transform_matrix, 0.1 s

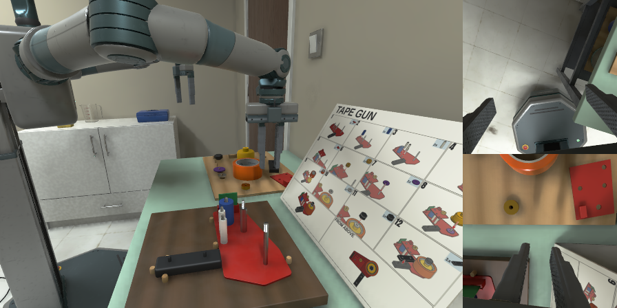R 512 -658 108, -1 1 -100, 83 -55 -1, 30. L 590 -12 240, 0 0 -100, 0 -100 0, 128. Base. Camera 57 -1098 334, 57 77 -30, 80 -60 -3
right matrix: 0.552 0.834 -0.011 0.512 0.834 -0.552 0.007 -0.658 0.000 -0.013 -1.000 0.108; gripper: 0.030
left matrix: 1.000 0.000 -0.001 0.590 0.000 -1.000 0.003 -0.012 -0.001 -0.003 -1.000 0.240; gripper: 0.128
base: 0.000 0.000 0.000

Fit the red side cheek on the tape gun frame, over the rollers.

right matrix: 0.267 0.964 -0.001 0.564 0.964 -0.267 0.002 -0.650 0.002 -0.002 -1.000 0.090
left matrix: 1.000 0.000 -0.002 0.590 0.000 -1.000 0.002 -0.012 -0.002 -0.002 -1.000 0.240
